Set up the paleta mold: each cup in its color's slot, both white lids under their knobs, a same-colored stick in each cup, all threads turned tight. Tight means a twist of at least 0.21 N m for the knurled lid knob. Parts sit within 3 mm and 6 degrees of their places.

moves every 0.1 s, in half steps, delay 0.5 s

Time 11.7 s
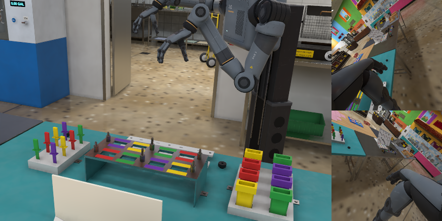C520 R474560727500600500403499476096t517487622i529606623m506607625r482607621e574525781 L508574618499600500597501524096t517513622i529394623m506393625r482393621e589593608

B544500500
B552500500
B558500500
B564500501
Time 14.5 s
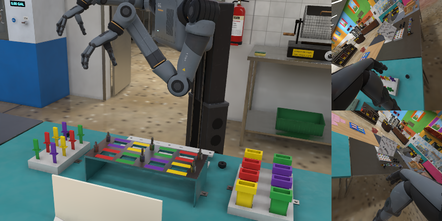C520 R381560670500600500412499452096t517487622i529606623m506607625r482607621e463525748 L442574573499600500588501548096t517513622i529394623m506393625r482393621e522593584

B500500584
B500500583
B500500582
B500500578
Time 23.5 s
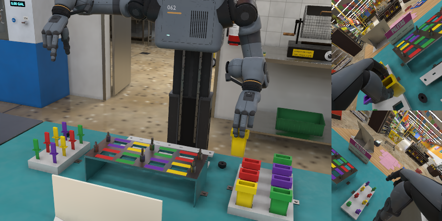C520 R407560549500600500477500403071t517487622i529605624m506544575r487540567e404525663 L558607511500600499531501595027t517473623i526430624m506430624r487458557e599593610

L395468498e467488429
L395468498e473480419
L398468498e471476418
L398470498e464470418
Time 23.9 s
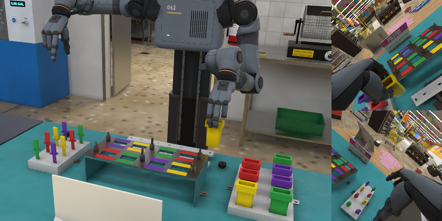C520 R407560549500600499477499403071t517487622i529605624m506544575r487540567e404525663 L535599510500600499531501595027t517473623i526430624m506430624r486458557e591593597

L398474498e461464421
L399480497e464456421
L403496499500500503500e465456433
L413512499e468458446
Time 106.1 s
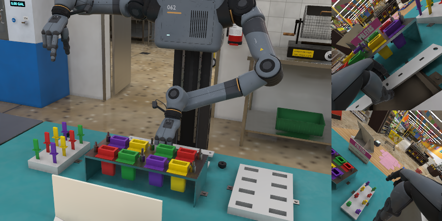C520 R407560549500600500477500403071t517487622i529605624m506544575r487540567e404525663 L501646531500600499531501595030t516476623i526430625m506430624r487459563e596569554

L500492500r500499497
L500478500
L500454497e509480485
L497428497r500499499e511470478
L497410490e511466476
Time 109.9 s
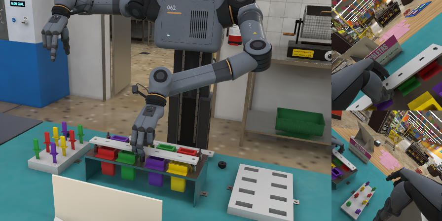C520 R407560549500600500477500403071t517487622i529605624m506544575r487540567e404525663 L486618486499600498531502595030t516476623i526430625m506430625r486457557e580553540

L500508500
hold
hold
hold
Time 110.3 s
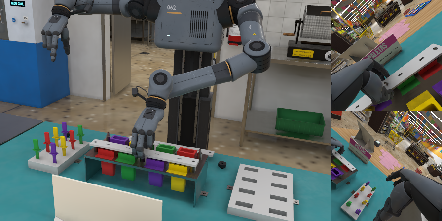C520 R407560549500600500477500403071t517487622i529605624m506544575r487540567e404525663 L486619486499600498532503595030t516476623i526430625m506430625r486457557e579554541

Lt502485497i499508499m500508498
Lt501500500i500501500m500501500
Lt500501500i500499500m500499500
Lt500501500i500498500m500498500
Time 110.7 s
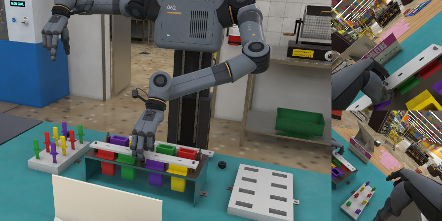C520 R407560549500600499477500403071t517487622i529605624m506544575r487540567e404525663 L486620486499600498531503595031t516477624i526430625m506430625r486457557e579554541

Lt500501500i500498500m500498500
Lt500502500i500497500m500498500
Lt500508500i501492500m500493500r500501503
Lt500507500i501494500r500501505
Lt500504500i500497500r500501505
Lr500501505
Lr500501505
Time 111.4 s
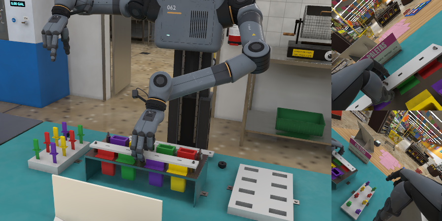C520 R407560549500600500477500403071t517487622i529605624m506544575r487540567e404525663 L486621486499600498531503595038t517480624i526426625m506426625r486457557e579554541

hold
hold
hold
L500490500
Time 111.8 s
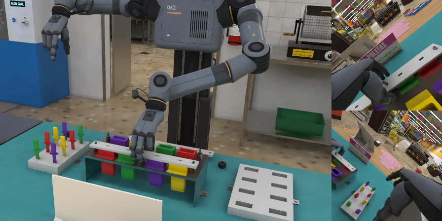C520 R407560549500600500477500403071t517487622i529605624m506544575r487540567e404525663 L486621486499600498531503595049t516486624i526421625m506420625r487459563e579554541

L500478500
L504458505499500498500
L506436513e521470488
L512430534e531468487
L521442560
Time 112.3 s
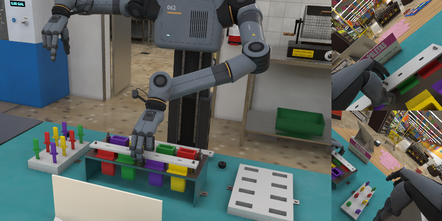C520 R407560549500600500477500403071t517487622i529605624m506544575r487540567e404525663 L486619486499600498532503595049t516486624i526421625m506420625r487460566e579554541

L529466582
L533488594502500499500
L534508599e541514515
L533520600e537516516
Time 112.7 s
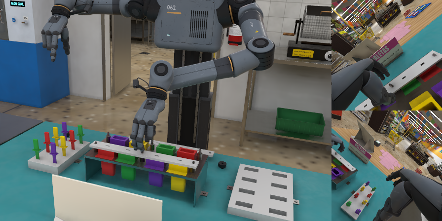C520 R407560549500600500477500403071t517487622i529605624m506544575r487540567e404525663 L487608489499600497532503595049t516486624i526421625m506420625r487460566e584549539

L531526598e531520519
L531530598504500499500
L532534596
L531540591
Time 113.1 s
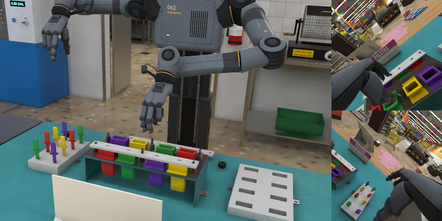C520 R407560549500600499477500403071t517487622i529605624m506544575r487540567e404525663 L495605511499600497532503595049t516486624i526421625m506420625r487460566e594551541

L527546584e515530524
L525552578e511526522
L520560566
L516568554502500499500
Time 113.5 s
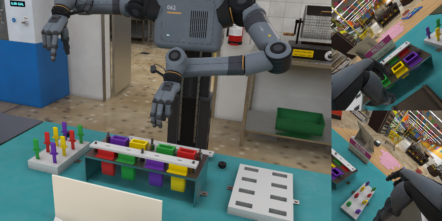C520 R407560549500600500477500403071t517487622i529605624m506544575r487540567e404525663 L501611531499600498531502595049t516486624i526421625m506420625r487460566e600556546

L513570538
L509568524e498522517
L505556512
L502538506
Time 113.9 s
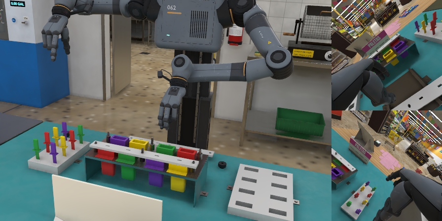C520 R407560549500600500477500403071t517487622i529605624m506544575r487540567e404525663 L506623547499600499531502595049t516486624i526421625m506420625r487460566e603562551

L501520502
hold
L500502500
hold
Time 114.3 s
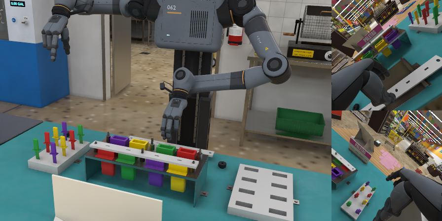C520 R407560549500600500477500403071t517487622i529605624m506544575r487540567e404525663 L508636551500600499531501595049t516486624i526421625m506420625r487460566e603568556

hold
hold
L500508500
L500518500
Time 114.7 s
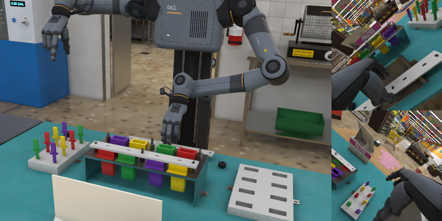C520 R407560549500600499477500403071t517487622i529605624m506544575r487540567e404525663 L508638551500600499531501595049t516486624i526421625m506420625r487460566e603569556

L500526500
L500530500
L498526501501500502500
L500518500e496502501
L502510499e497498497
hold
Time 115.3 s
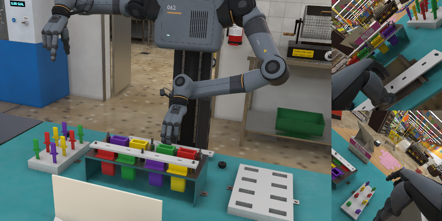C520 R407560549500600499477500403071t517487622i529605624m506544575r487540567e404525663 L508642551500600499531501595049t516486624i526421625m506420625r487460566e602570557

hold
Lt500497500i500503500m500504500
Lt500495500i499505500m500506500
Lt500495500i499505500m500506500
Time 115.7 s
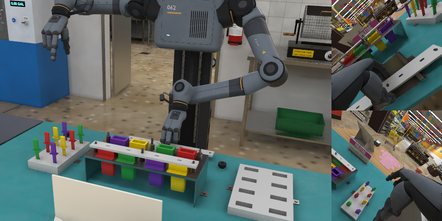C520 R407560549500600499477499403071t517487622i529605624m506544575r487540567e404525663 L508646551500600500531501595049t516486624i526421625m506420625r487460566e601571558

Lt500495500i499506500m500506500
Lt500496500i499506500m500506500
Lt500496500i499506500m500506500
Lt500499499i500502499m500502499
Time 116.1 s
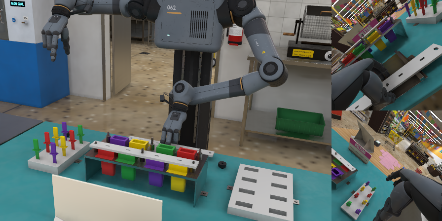C520 R407560549500600500477500403071t517487622i529605624m506544575r487540567e404525663 L508646551499600499531501595043t516483624i526424625m506424625r487460566e601571558

Lt501488498i500505499m500505498r500500499
Lt502477494i499510497m500510496r500500497
Lt503470491i499514496m500513495
Lm500514495r500500497
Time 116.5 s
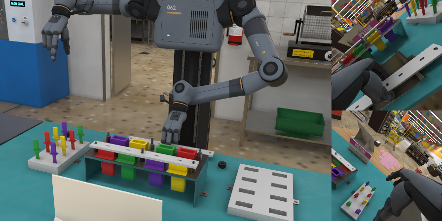C520 R407560549500600500477500403071t517487622i529605624m506544575r487540567e404525663 L508646551499600499531501595033t516480624i526430625m506430626r487460566e601571558

Li499516495m500515494r500500497
Li499516496r500500497
Lr500500497
hold
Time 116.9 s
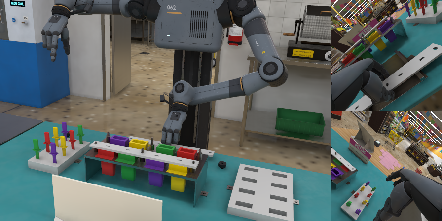C520 R407560549500600500477500403071t517487622i529605624m506544575r487540567e404525663 L508646551499600499531501595030t516478623i526431625m506431625r487460564e601571558

L500496500r500499497
L500482500
L499464498
L496438485r500499499
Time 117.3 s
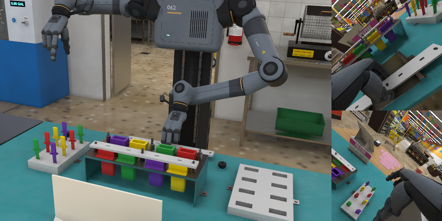C520 R407560549500600500477500403071t517487622i529605624m506544575r487540567e404525663 L508646551499600499531501595030t516478623i526431625m506431625r487460560e601571558

L490418469e504468473
L484412449e496460464
L478416432e491460464
L474424421e486460465
